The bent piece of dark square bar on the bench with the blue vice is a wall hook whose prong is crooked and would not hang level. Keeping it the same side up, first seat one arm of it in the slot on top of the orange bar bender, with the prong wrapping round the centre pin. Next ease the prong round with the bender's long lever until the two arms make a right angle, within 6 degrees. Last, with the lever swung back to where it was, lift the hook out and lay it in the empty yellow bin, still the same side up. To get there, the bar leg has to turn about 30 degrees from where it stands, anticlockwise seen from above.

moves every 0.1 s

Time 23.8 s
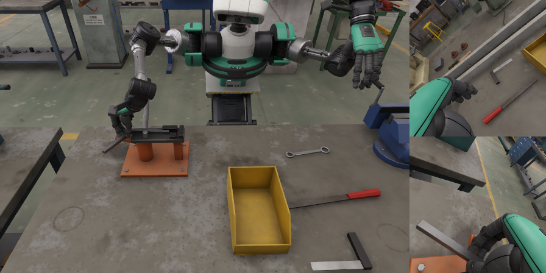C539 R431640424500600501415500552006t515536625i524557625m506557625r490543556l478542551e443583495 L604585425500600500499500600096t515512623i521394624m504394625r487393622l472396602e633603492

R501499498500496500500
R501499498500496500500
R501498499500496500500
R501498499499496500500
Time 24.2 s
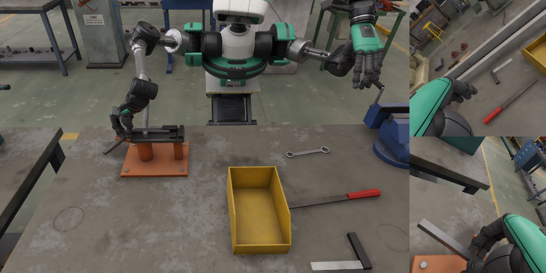C539 R432640423500600501412500547006t515536624i524557625m506556625r490543556l478542551e443582495 L604585425500600500499500600096t515512623i521394624m504394625r487393622l472396602e633603492

R501498499499497500500
R501499499500497500500
hold
R500499500
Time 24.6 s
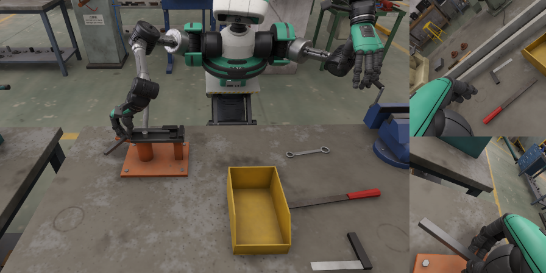C539 R432640422500600500410500543006t515535624i524557626m506556625r490543556l478542551e443582495 L604585425500600500499500600096t515512623i521394624m504394625r487393622l472396602e633603492

hold
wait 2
R503498500
R505498500
R506499501
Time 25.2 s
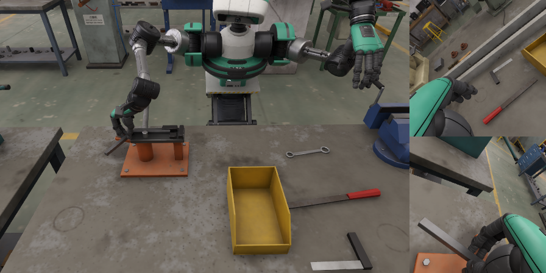C539 R433640422500600500410500543006t515535624i524557625m506556625r490543556l478542551e444582495 L604585425500600500499500600096t515512623i521394624m504394625r487393622l472396602e633603492

R506499501
R506498501
R506498501
R505498501
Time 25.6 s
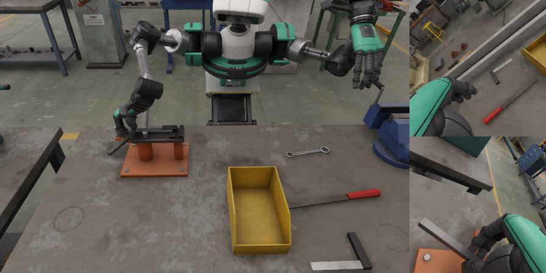C539 R435640422500600500410500543006t515536624i524557626m506556625r490543556l478542551e444582495 L604585425500600500499500600096t515512623i521394624m504394625r487393622l472396602e633603492

R505499501
R506499501
R506499501t501528488m500489495
R506498501
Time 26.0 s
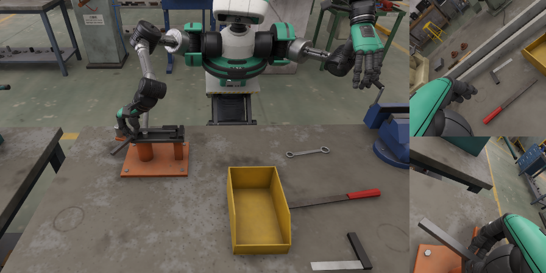C539 R437640422500600500410500543006t515536624i524557626m506556625r490543556l478542551e445582494 L604585425500600500499500600096t515512623i521394624m504394625r487393622l472396602e633603492

R505498501
R505499500
R505499500
R505499501
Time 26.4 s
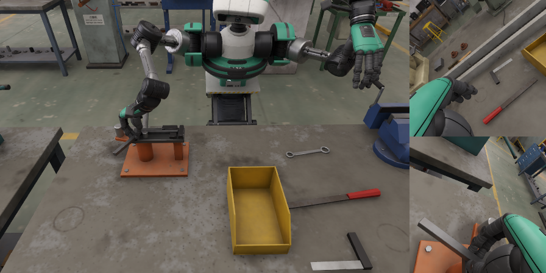C539 R440640422500600500410500543006t515535624i524557626m506556625r490543556l478542551e445582494 L604585425500600500499500600096t515512623i521394624m504394625r487393622l472396602e633603492

R506498501
R506498501
R506498501
R501498501
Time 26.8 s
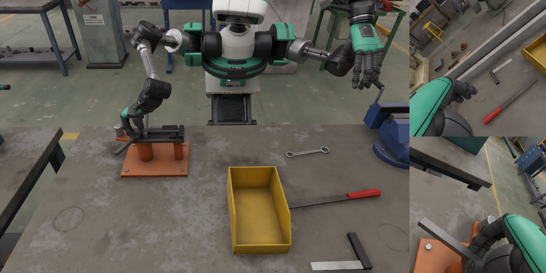C539 R441640422500600500410500544006t516537624i524558626m507557626r490543556l478542551e446581494 L604585425500600500499500600096t515512623i521394624m504394625r487393622l472396602e633603492

hold
hold
R501498500
Rt500526489i497483493m499488494
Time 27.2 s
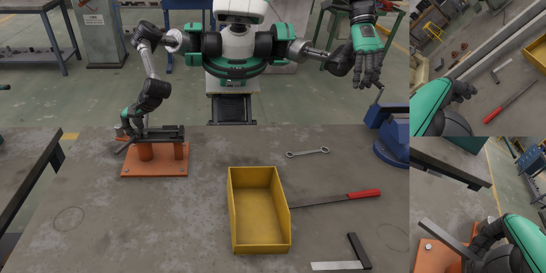C539 R441640422500600501410500543006t516536624i524558626m507557626r490543556l478542551e446581494 L605585425500600500499500600096t515512623i521394624m504394625r487393622l472396602e633603492

hold
R501499501500500500500t500524490i497485494m499489495
Rt499511496i498493498m500495498
Rt500500499i499500500m500501500
Rt500499500i499501500m500501500
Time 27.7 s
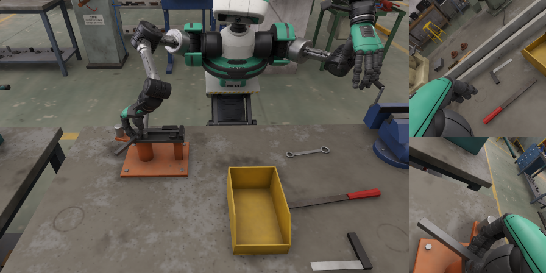C539 R441640422500600501410500543009t516534624i524559626m507558626r490543556l478542551e446582494 L604585425500600500499500600096t515512623i521394624m504394625r487393622l472396602e633603492

Rt500499500i500502500m500502500
Rt500499500i500502500m500502500
Rt500497500i500503500m500503500
R500500500t500493500i500507499m500507499r500498504l500498504
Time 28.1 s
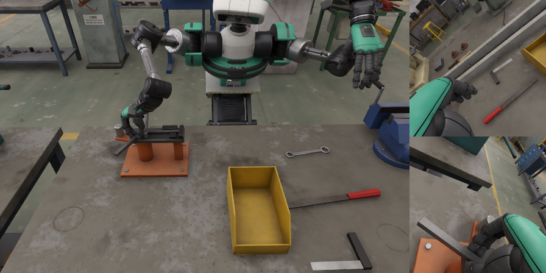C539 R441640422500600501410500543014t516532625i524562626m507562626r490543556l478542551e446581494 L605585425500600500499500600096t515512623i521394624m504394625r487393622l472396602e633603492

Rt499493500r500499503l500499503
Rt499496500r500498507l501498506
Ri500501500m499501500r500499504l501500503
Rr500500504l500500503
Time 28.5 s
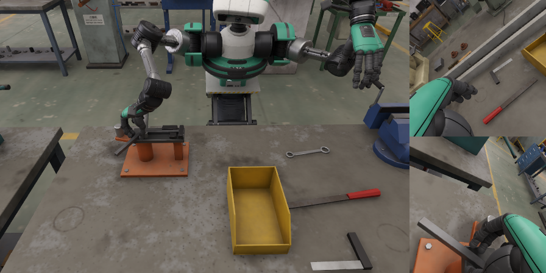C539 R441640422500600501410500543025t515527625i524567625m506567625r490541563l478540557e446582494 L605585425500600500499500600096t515512623i521394624m504394625r487393622l472396602e633603492

Rr500500502l500500502
Rr500500502
hold
Rr500500502l501500501
Rr500499501
Rm500501500r500499501
R499495499
R498488496
